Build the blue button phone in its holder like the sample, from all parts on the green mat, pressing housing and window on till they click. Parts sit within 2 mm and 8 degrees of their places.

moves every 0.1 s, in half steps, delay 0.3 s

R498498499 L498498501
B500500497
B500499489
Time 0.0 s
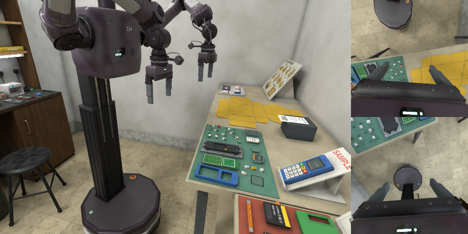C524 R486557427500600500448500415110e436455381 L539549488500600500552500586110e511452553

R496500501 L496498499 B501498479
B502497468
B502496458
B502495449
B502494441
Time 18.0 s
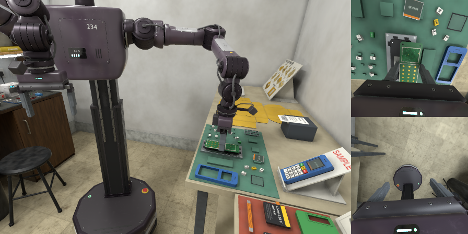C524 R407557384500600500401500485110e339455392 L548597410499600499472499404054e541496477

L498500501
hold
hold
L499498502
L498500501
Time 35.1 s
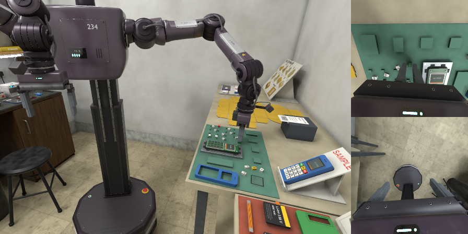C524 R407557383500600501401500485110e339455392 L571601426500600500462500407017e540490481

hold
hold
hold
hold
L499506502500496500500
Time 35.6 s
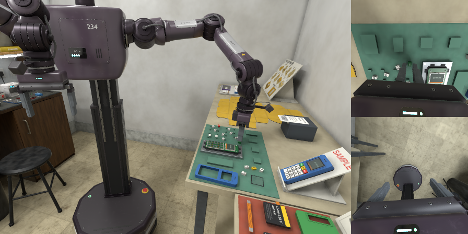C524 R407557383500600501401500485110e339455392 L571601426500600500462500407017e540490481

L499514502500492500500
L498514501500492500500
L498508501
hold
hold
L499496502500500500492
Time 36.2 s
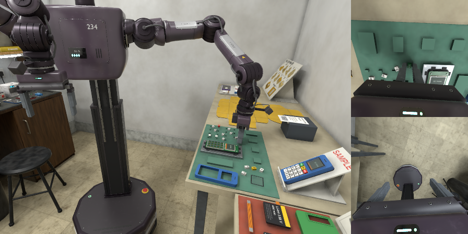C524 R407557383500600501401500485110e339455392 L571604426500600500467500406017e540492480

L499498502
hold
hold
hold
hold
L497496503499500498497
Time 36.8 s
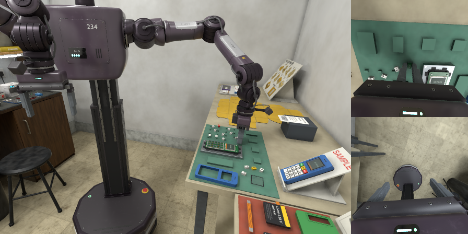C524 R407557383500600501401500485110e339455392 L572604426500600500467500406010e540492480

L497496503499500498506
L499498502
hold
hold
hold
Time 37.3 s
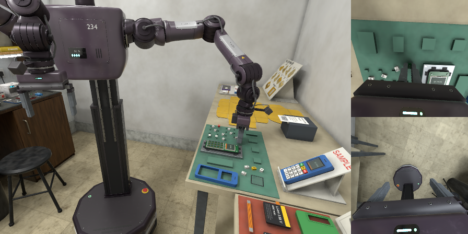C524 R407557383500600501401500485110e339455392 L571604426500600500467500406009e540491480

hold
L496488501
L496478501500496500500
L489468499500474500500
L478466494500446500500
L463470487500424500500
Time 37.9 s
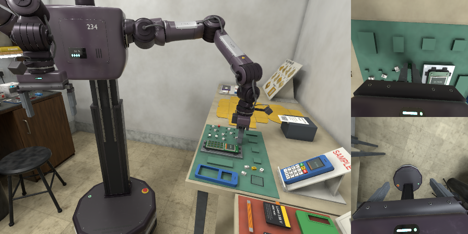C524 R407557383500600501401500485110e339455392 L571603426500600500467500406010e540490480

L453478482500410500500
L444486478500402500500
L442490477498398501500
L442496479498398501500
L447500481501404502500
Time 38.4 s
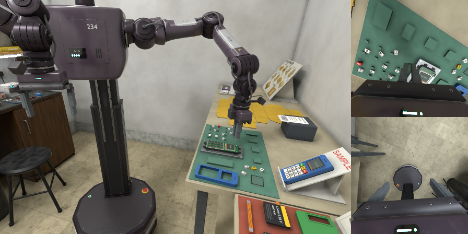C524 R407557383500600501401500485110e339455392 L563596422501600500530500405010e539488482

L461504486501418502500
L475508490500434500500
L484506496500462500500
L494500500500486500500
hold
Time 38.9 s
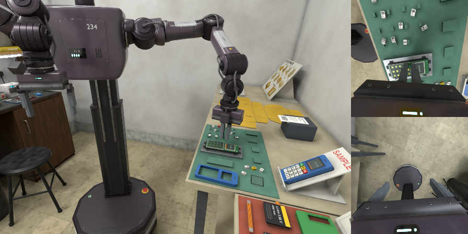C524 R407557383500600501401500485110e340455392 L551596417500600500592500461010e540491481

hold
L499504502
L499510502
L499512502
L499510502
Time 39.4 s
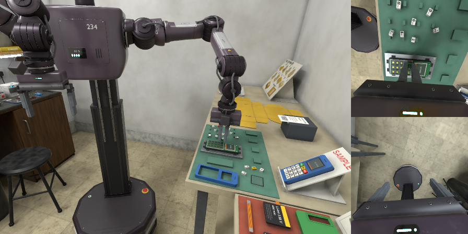C524 R407557383500600501401500485110e339455392 L550597416500600500596500472010e540492481

hold
L497500503
hold
hold
hold
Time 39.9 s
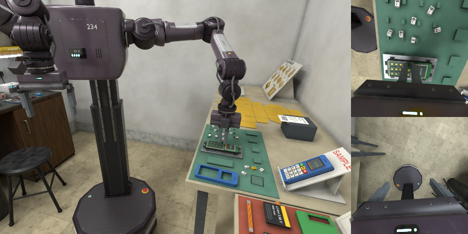C524 R407557383500600501401500485110e339455392 L550599416500600500596500472010e540493480

L499498502498500501514
L499498502498500501504
hold
hold
hold
hold
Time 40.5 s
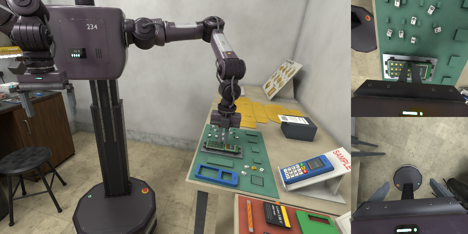C524 R407557383500600501401500485110e339455392 L550599416500600499596500472022e540492480

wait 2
L498490501
L499482502500504500500
L498484507500522500500
L499490513500544500507
L503494520499562498500
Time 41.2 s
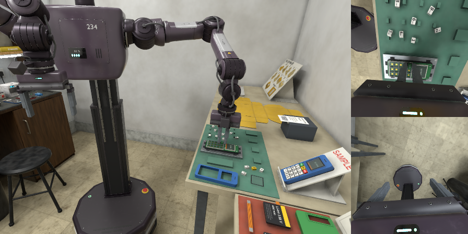C524 R407557383500600501401500485110e339455392 L550598416500600499596500471014e540491481

L506496528499574498500
L507496533500582500500
L506498538500588500500
L507502540499590498500e493480512
L506504538499590498500
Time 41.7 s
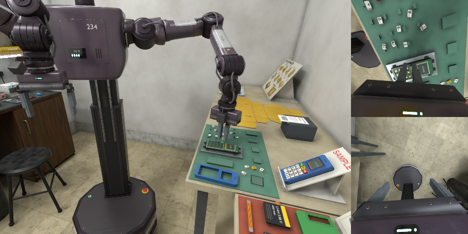C524 R407557383500600501401500485110e339455392 L551597421500600500568500427020e539486483

L507506533500586500500
L507510531500580500500
L504514522500568500500
L502516514500554500500
L500510508500530500500
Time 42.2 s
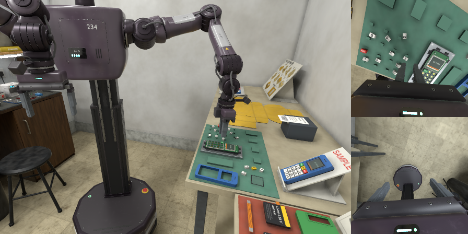C524 R407557383500600501401500485110e339455392 L553598431500600500492500400021e537479486

L499502504499510498500
hold
L497496503500500500500
hold
L498498501
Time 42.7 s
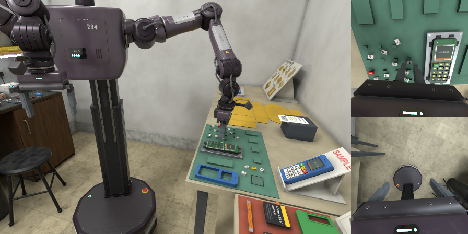C524 R407557383500600501401500485110e339455392 L554601433500600500460500408021e537479485

hold
L498506501
L499512502
L499512502
L498508501
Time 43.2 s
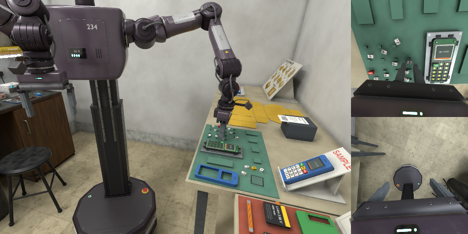C524 R407557383500600501401500485110e339455392 L554601433500600500460500408021e537479485

hold
L499498502
L499496502500500500490
hold
hold
hold
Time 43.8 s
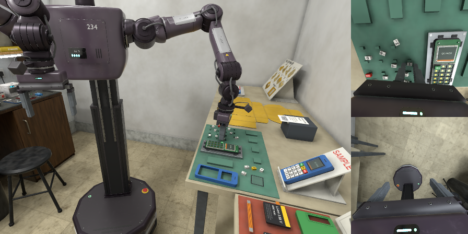C524 R407557383500600501401500485110e339455392 L554604433500600500460500408021e538481484

hold
hold
hold
L499498502500500500497
L499498502500500500506
hold
hold
hold
L496498501
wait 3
L499488502
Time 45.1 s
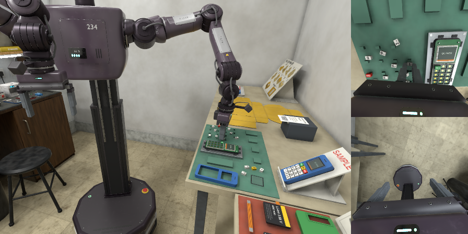C524 R407557383500600501401500485110e339455392 L554604433500600500460500408014e538481484

L495476497
L480462472499494498500
L464454446499486498500
L457472433500484500500
L457498435501486502500
L475508461500490500500
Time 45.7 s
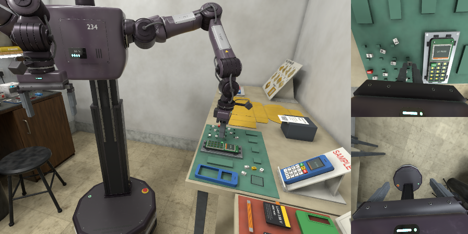C524 R407557383500600501401500485110e339455392 L551598429500600500463500407014e537480485

L493502490
hold
hold
L494504502
L496512501501502502500
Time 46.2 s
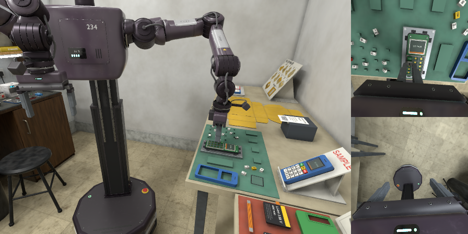C524 R407557383500600501401500485110e340455392 L545597418500600500472500404014e539488481

L498514501
L499510502
hold
hold
hold
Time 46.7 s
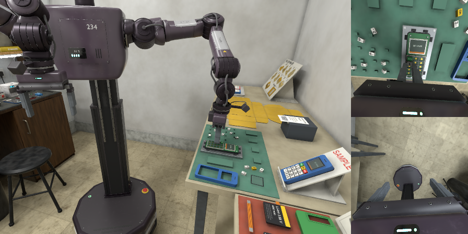C524 R407557383500600501401500485110e340455392 L545599418499600500471500404014e540489480

L499500502
L499496502
L499494502
L499496502
L497500503
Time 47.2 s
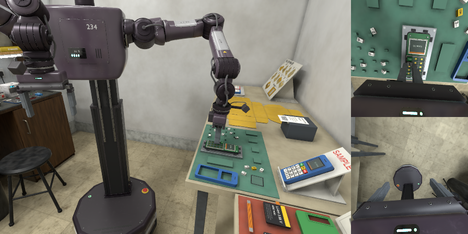C524 R407557383500600501401500485110e340455392 L545599418499600500471500404014e540489480

L497506503
hold
hold
hold
L499502502
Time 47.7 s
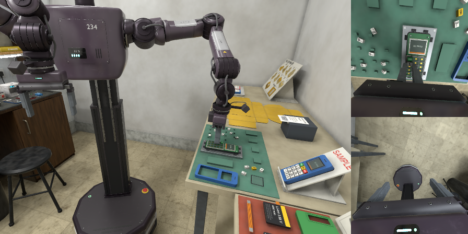C524 R407557383500600501401500485110e339455392 L545599418500600500471500404014e540489480

L499500502
L498498501
hold
L496498501
L495498504
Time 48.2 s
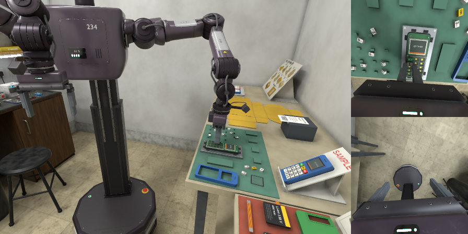C524 R407557383500600501401500485110e340455392 L545599418499600500471500404014e540489480

L497498505
hold
L501500502
L498502501
L498502501
